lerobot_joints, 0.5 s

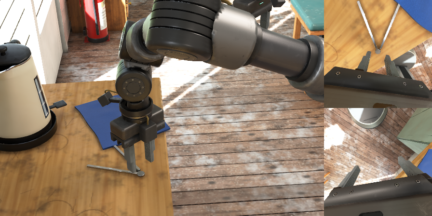R joints 142 -12 -130 98 -31 44 -155, 455 40 163, 0 0 -100, 0 100 0, 110. L joints -39 128 18 112 -54 17 131, 442 475 41, 0 0 -100, -11 -99 0, 40. Torso joints 650. Camera -226 1103 764, 58 -61 -54, -74 -67 -4
{"right_j1.pos": 141.9, "right_j2.pos": -12.1, "right_j3.pos": -130.1, "right_j4.pos": 97.6, "right_j5.pos": -30.5, "right_j6.pos": 43.9, "right_j7.pos": -154.8, "right_grip.pos": 100, "left_j1.pos": -39.3, "left_j2.pos": 128.4, "left_j3.pos": 18.5, "left_j4.pos": 112.1, "left_j5.pos": -54.1, "left_j6.pos": 17.1, "left_j7.pos": 130.6, "left_grip.pos": 37, "t1.pos": 649.7}

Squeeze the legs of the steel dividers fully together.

{"right_j1.pos": 141.9, "right_j2.pos": -12.1, "right_j3.pos": -130.2, "right_j4.pos": 97.5, "right_j5.pos": -30.5, "right_j6.pos": 44.0, "right_j7.pos": -154.9, "right_grip.pos": 100, "left_j1.pos": -43.9, "left_j2.pos": 127.9, "left_j3.pos": 18.6, "left_j4.pos": 111.6, "left_j5.pos": -51.4, "left_j6.pos": 13.8, "left_j7.pos": 130.5, "left_grip.pos": 37, "t1.pos": 649.8}
